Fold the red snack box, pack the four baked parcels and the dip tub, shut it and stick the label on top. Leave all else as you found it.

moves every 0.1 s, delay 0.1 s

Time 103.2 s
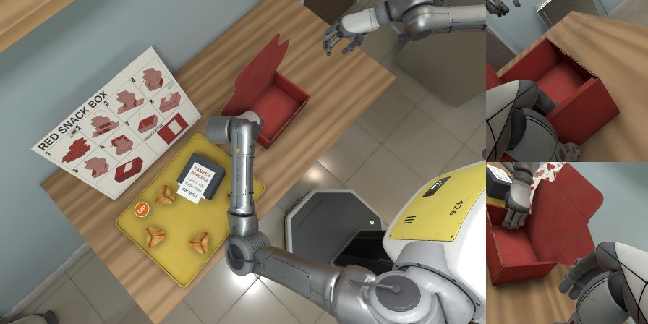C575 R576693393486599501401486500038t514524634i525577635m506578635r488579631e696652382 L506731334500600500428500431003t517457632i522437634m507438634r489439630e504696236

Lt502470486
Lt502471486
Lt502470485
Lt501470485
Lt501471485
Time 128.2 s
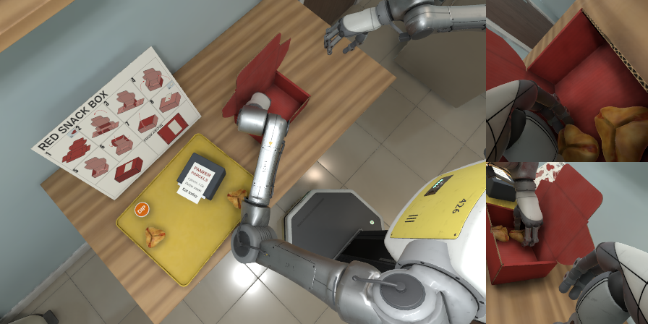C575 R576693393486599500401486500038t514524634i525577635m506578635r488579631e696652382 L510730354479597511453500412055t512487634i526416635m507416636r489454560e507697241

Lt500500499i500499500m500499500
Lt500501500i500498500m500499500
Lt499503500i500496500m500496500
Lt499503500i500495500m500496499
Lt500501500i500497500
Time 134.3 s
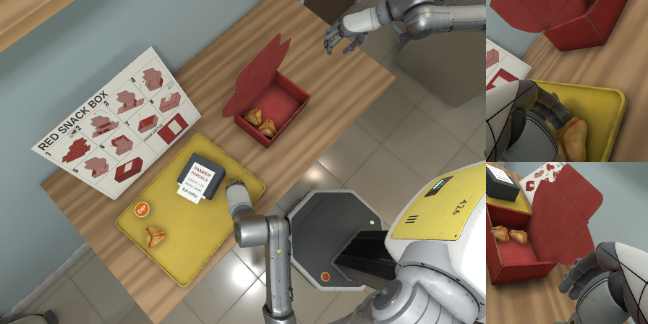C575 R576693393486599500401486500038t514524634i525577635m506578635r488579631e695652382 L495731277492600498527500404058t513485634i526412635m507411635r489457568e528705173

Lt500489499r500500497
L501498499t500488499r500499497
L501489499t500488499r500499497
L500478499t500488499r500499497
L500466499t500488499
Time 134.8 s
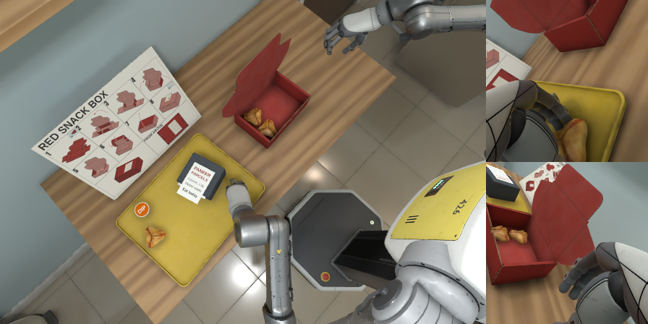C575 R576693393486599500401486500038t514524634i525577635m506578635r488579631e695652382 L496729277492600498527500404056t513486634i525414635m507413635r489456563e527705173

L501458501t500488499i500505500r500499498e476491511
L503455509500502500500t500488499r499498499e471491521
L507460520500505500500t500488499e468492532
L511474536500508501500t500488498e471497544
L516489549500510501500t500488498
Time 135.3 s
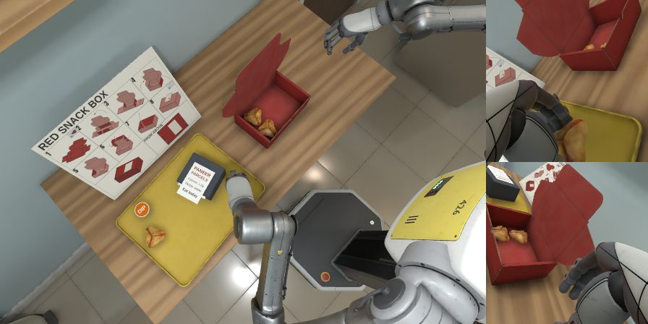C575 R576693393486599500401486500038t514524634i525577635m506578635r488579631e695652383 L497710281492600499524501403056t513486634i526414636m507413635r489454560e515701180

L518497555500512501500t500488499
L519500555500512502500t500488499
L519500555501512502500t500488499
L519500555501512502500t500488499
L518500555501512501500t500488499
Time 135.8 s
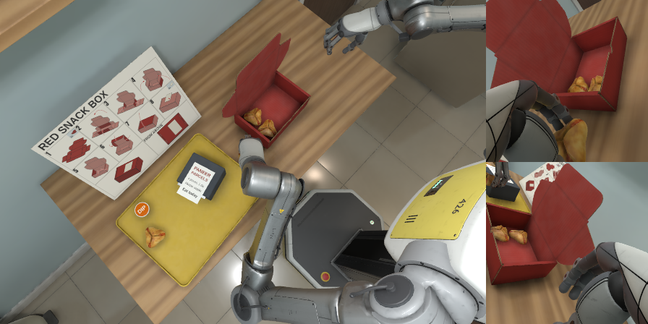C575 R576693393486599500401486500038t514524634i525577635m506578635r488579631e695652383 L505708308488599500504500400056t513485634i526413636m507413635r489453560e506701208

L518501555501512501500t500488499
L518501556502512501500t500488499e502494551
L518500555502512502500t500488499e504493551
L518500555502512502500t500488499
L518500554501512502500t500488499
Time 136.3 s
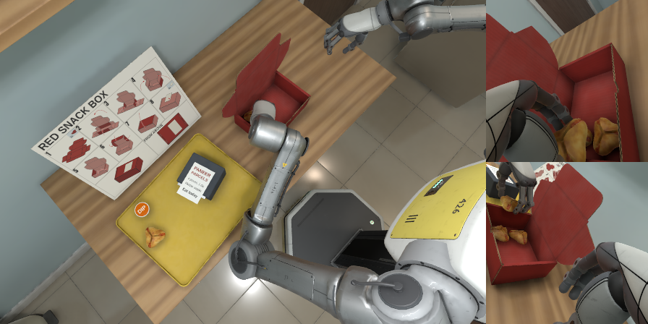C575 R576693393486599500401486500038t514524634i525577635m506578635r488579631e696652382 L515708337486599502483500402056t513485634i526413636m507413635r489453560e505698235

L518500555501512502500t500488499
L517500551502511502500t500488499
L511500532502507501500t500488499
L504500511502503500500t500488499
Lt500488499
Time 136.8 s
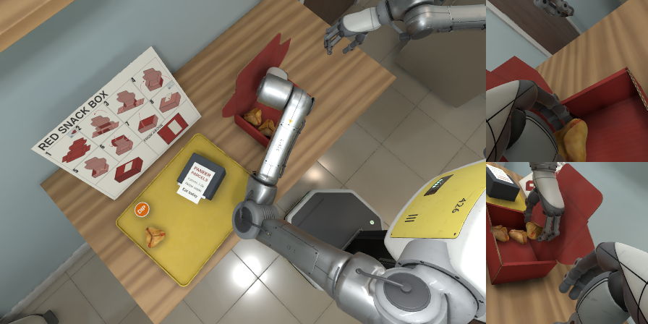C575 R577693394486599500401486500038t514524634i525577635m506578635r488579631e696652382 L523709363483598505465499406056t513485634i526413636m507413635r489453560e508690257

L499499497t500488498
Lt500488498
Lt500488499
Lt500488499
L500499499t500488499
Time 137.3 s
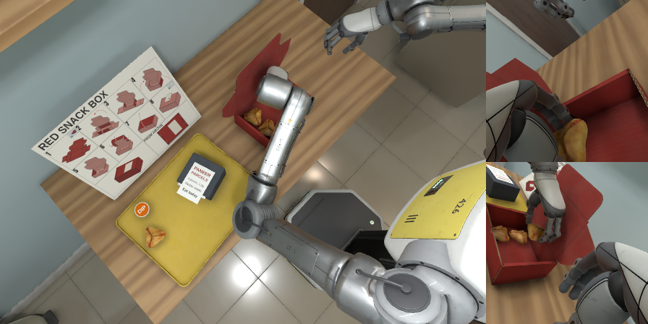C575 R576693393486599500401486500038t514524634i525577635m506578635r488579631e696652382 L523709363484598506464500407056t513485634i526413636m507413635r488453560e508691257

Lt500488499m499505499
Lt500488499
Lt500488499
Lt500488499
L500509499t500488499
L500527499t500488499
L500538498t500488499
